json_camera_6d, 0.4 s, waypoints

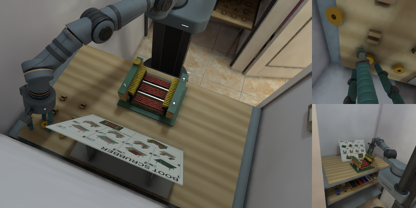R -471 85 815, -36 62 69, 75 -24 61, 58. Base. Camera 838, 5 -41 -91
{"arm": {"position": [-0.471, 0.085, 0.815], "rotation": [-0.547, -0.744, 0.383, 0.754, -0.239, 0.612], "gripper": 0.058}, "base": [0.000, 0.000, 0.000]}

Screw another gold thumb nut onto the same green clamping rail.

{"arm": {"position": [-0.471, 0.084, 0.816], "rotation": [-0.547, -0.744, 0.383, 0.754, -0.239, 0.612], "gripper": 0.029}, "base": [0.000, 0.001, 0.000]}
